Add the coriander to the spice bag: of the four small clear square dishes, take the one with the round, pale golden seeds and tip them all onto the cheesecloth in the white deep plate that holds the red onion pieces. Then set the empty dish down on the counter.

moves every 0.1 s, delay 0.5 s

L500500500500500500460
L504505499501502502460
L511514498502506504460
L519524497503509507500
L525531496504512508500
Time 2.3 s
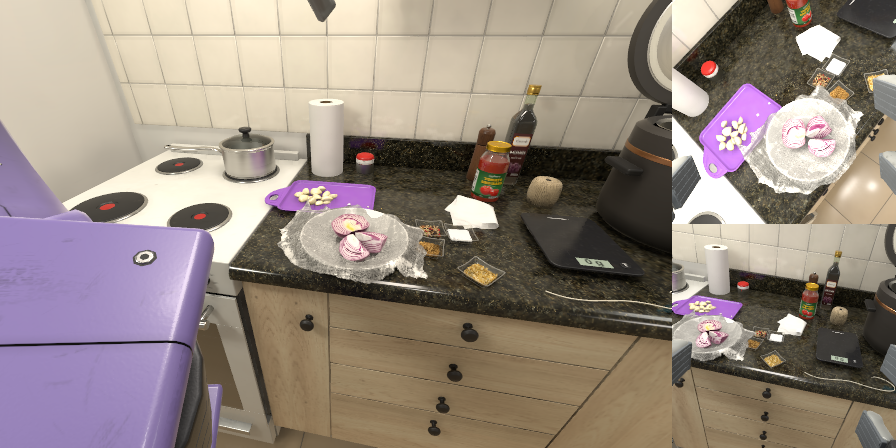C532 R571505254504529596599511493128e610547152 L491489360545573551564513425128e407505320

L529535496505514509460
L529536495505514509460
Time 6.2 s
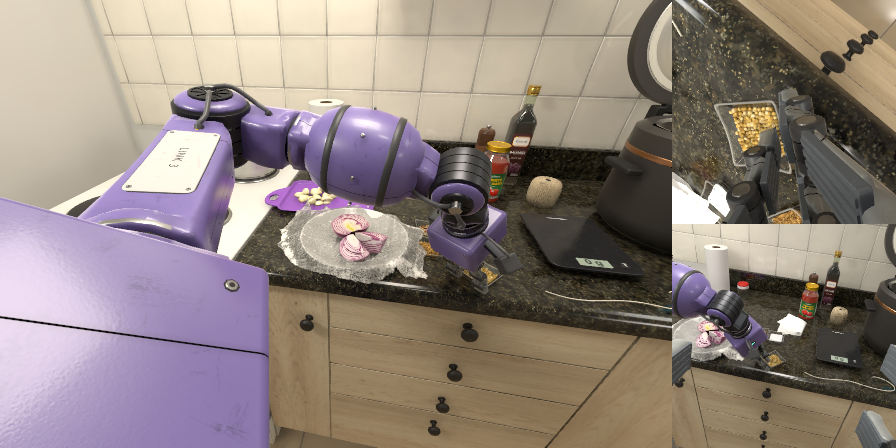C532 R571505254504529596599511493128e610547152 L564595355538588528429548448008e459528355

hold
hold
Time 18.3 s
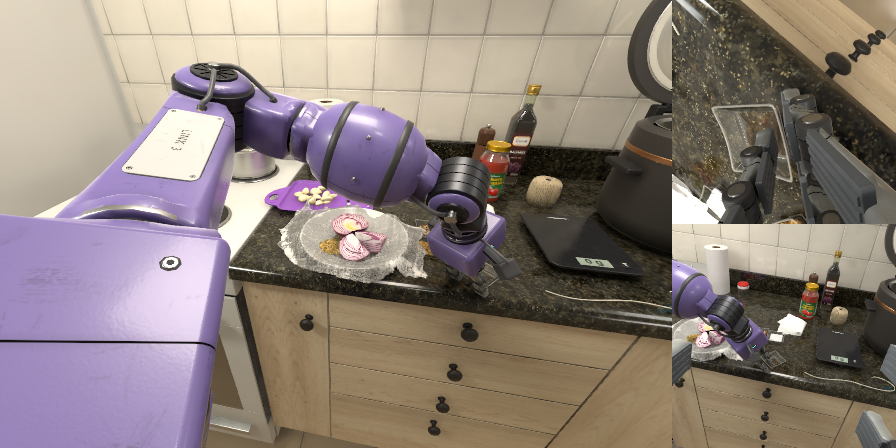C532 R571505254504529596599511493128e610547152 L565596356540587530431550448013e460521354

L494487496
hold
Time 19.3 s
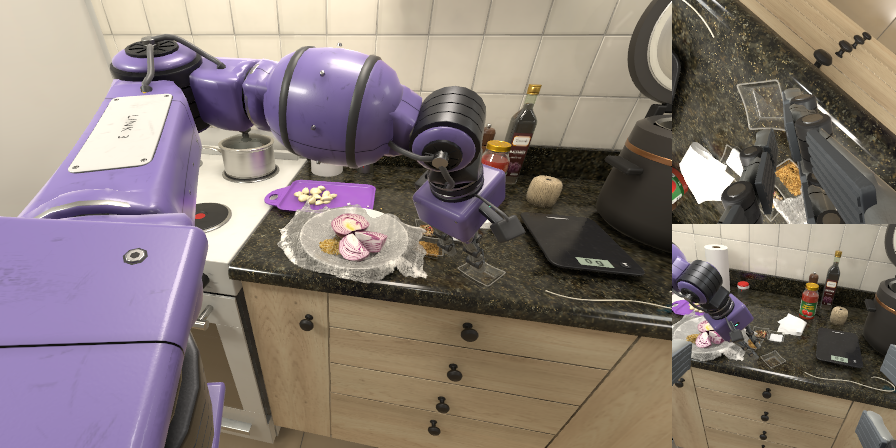C532 R571505254504529596599511493128e610547152 L555575349540587530431550448013e449515350

hold
hold
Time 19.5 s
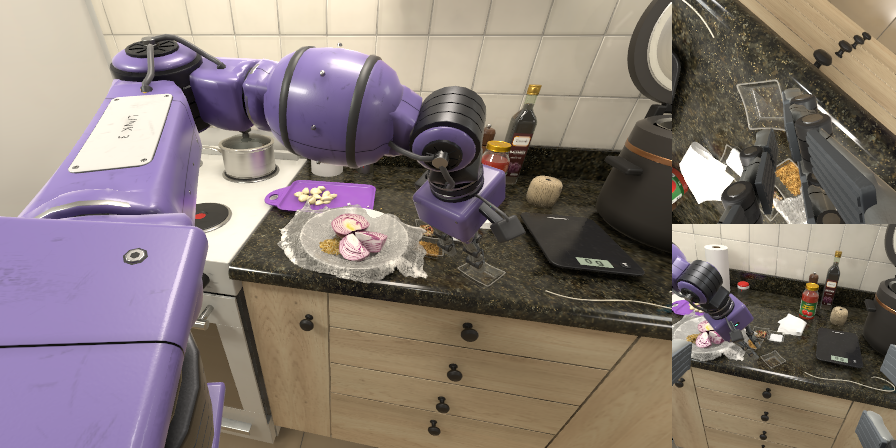C532 R571505254504529596599511493128e610547152 L555575349540587530431550448013e449515350

hold
hold
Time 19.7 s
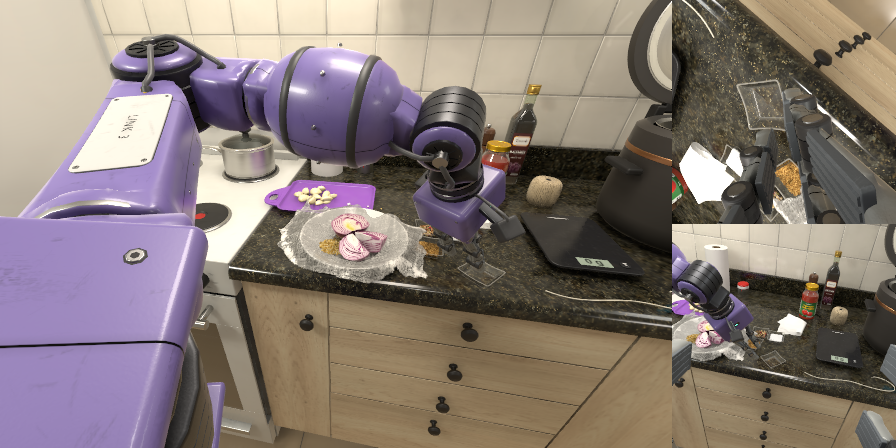C532 R571505254504529596599511493128e610547152 L555575349540587530431550448013e449515350

hold
hold
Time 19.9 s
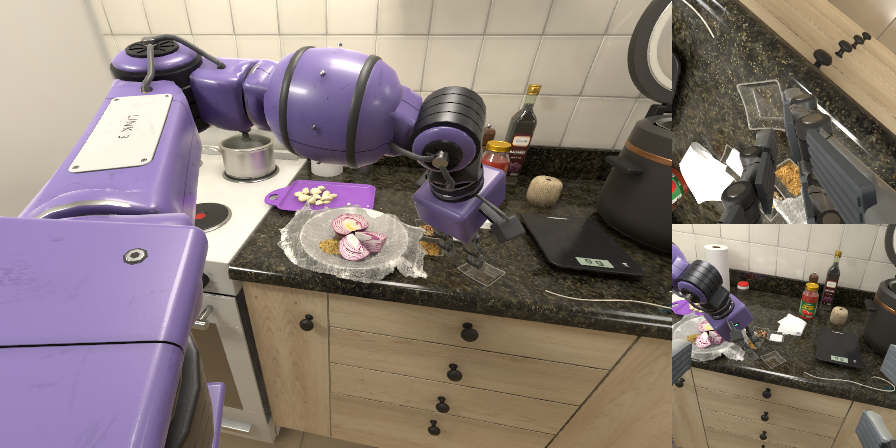C532 R571505254504529596599511493128e610547152 L555575349540587530431550448013e449515350

done
